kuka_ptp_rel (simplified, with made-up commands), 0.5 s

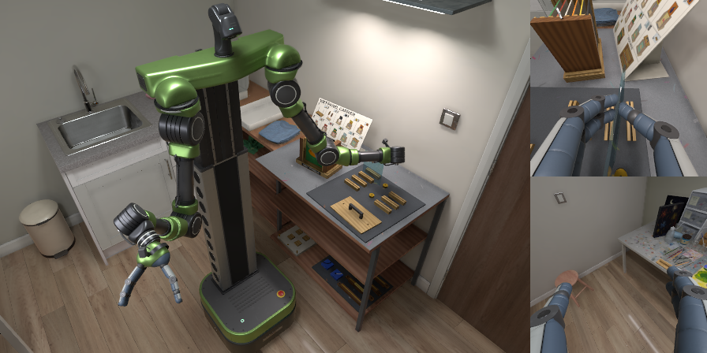R joints 56 10 132 57 -94 77, 473 -557 458, 71 -50 -50, -57 -82 0, 126, tips 0 -75 146, 12 74 147, -12 74 147. L joints 60 24 62 123 71 17, 184 754 151, -77 3 -64, 9 99 -6, 0, tips 0 6 144, 12 -8 146, -12 -8 146. Torso joints 740. Base. Camera 1136 -630 1331, -64 45 -63, 60 80 -4

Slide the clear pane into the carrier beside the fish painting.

L: PTP_REL {A1 -0.10, A2 -0.55, A3 13.55, A4 2.92, A5 7.49, A6 -11.04}
